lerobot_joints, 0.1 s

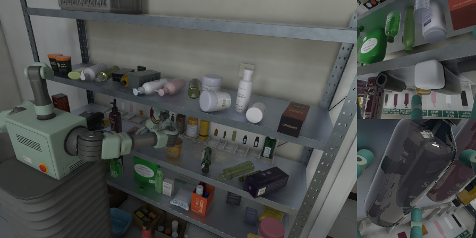R joints 78 32 -77 77 126 -85 -26, 588 -92 1021, 1 52 -86, -1 86 52, 116, tips 0 -66 147, 57 33 147, -58 33 147. L joints -47 66 49 139 102 -83 -34, 326 394 1026, 46 -25 -85, 2 96 -27, 142, tips 0 82 147, 71 -41 147, -71 -41 147. Torso joints 454. Base. Camera -458 -815 1766, 81 38 -44, 44 -89 5
{"right_j1.pos": 77.6, "right_j2.pos": 32.0, "right_j3.pos": -77.4, "right_j4.pos": 77.0, "right_j5.pos": 125.6, "right_j6.pos": -84.8, "right_j7.pos": -25.5, "right_grip.pos": 82, "right_thumb_x.pos": 0.0, "right_thumb_y.pos": -65.9, "right_thumb_z.pos": 146.8, "right_index_x.pos": 56.9, "right_index_y.pos": 33.2, "right_index_z.pos": 147.0, "right_middle_x.pos": -57.6, "right_middle_y.pos": 33.1, "right_middle_z.pos": 147.0, "left_j1.pos": -47.0, "left_j2.pos": 66.0, "left_j3.pos": 49.2, "left_j4.pos": 138.5, "left_j5.pos": 101.8, "left_j6.pos": -82.9, "left_j7.pos": -34.0, "left_grip.pos": 100, "left_thumb_x.pos": 0.0, "left_thumb_y.pos": 82.0, "left_thumb_z.pos": 146.6, "left_index_x.pos": 71.1, "left_index_y.pos": -41.0, "left_index_z.pos": 146.5, "left_middle_x.pos": -71.1, "left_middle_y.pos": -41.0, "left_middle_z.pos": 146.6, "t1.pos": 454.0, "forward.pos": 0.0, "left.pos": 0.0, "turn_left.pos": 0.0}

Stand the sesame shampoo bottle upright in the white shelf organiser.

{"right_j1.pos": 79.7, "right_j2.pos": 31.3, "right_j3.pos": -80.1, "right_j4.pos": 79.8, "right_j5.pos": 121.2, "right_j6.pos": -84.9, "right_j7.pos": -20.2, "right_grip.pos": 82, "right_thumb_x.pos": 0.0, "right_thumb_y.pos": -65.9, "right_thumb_z.pos": 146.9, "right_index_x.pos": 56.8, "right_index_y.pos": 33.0, "right_index_z.pos": 147.1, "right_middle_x.pos": -57.6, "right_middle_y.pos": 32.9, "right_middle_z.pos": 147.1, "left_j1.pos": -47.0, "left_j2.pos": 66.0, "left_j3.pos": 49.2, "left_j4.pos": 138.5, "left_j5.pos": 101.8, "left_j6.pos": -82.9, "left_j7.pos": -34.0, "left_grip.pos": 100, "left_thumb_x.pos": 0.0, "left_thumb_y.pos": 82.0, "left_thumb_z.pos": 146.6, "left_index_x.pos": 71.1, "left_index_y.pos": -41.1, "left_index_z.pos": 146.5, "left_middle_x.pos": -71.1, "left_middle_y.pos": -41.0, "left_middle_z.pos": 146.5, "t1.pos": 454.0, "forward.pos": -0.1, "left.pos": 0.0, "turn_left.pos": 0.0}
